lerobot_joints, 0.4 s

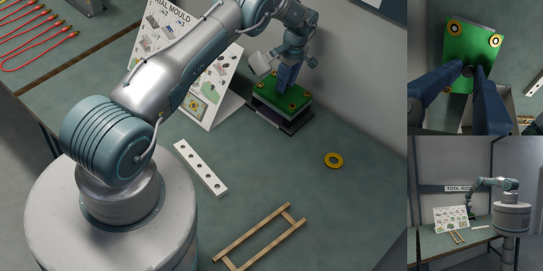R joints -8 78 54 1 56 -82, 706 94 122, -14 0 -99, -99 3 14, 27. Torso joints 438. Base. Camera -178 -449 1156, 43 44 -79, 71 -70 0
{"j1.pos": -7.5, "j2.pos": 77.8, "j3.pos": 53.9, "j4.pos": 1.4, "j5.pos": 55.8, "j6.pos": -81.7, "grip.pos": 30, "t1.pos": 438.2, "forward.pos": 0.0, "left.pos": 0.0, "turn_left.pos": 0.0}

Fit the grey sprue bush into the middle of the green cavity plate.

{"j1.pos": -7.5, "j2.pos": 77.9, "j3.pos": 53.6, "j4.pos": 1.4, "j5.pos": 56.1, "j6.pos": -81.8, "grip.pos": 46, "t1.pos": 438.3, "forward.pos": 0.0, "left.pos": 0.0, "turn_left.pos": 0.0}
